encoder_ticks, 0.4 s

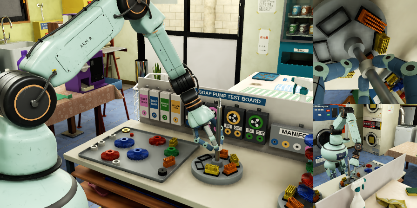R joints 14 45 96 -54 33 115, 513 -252 852, 6 -50 -87, 12 -86 50, 26, tips 0 -19 145, 20 10 146, -19 9 146. Torso joints 290. Base. Camera -434 -653 1359, 78 53 -33, 56 -83 -2
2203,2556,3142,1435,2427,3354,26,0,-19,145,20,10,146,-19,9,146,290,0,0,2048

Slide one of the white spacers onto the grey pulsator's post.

2202,2613,3125,1380,2402,3421,22,0,-20,145,17,10,145,-16,10,145,290,0,0,2048
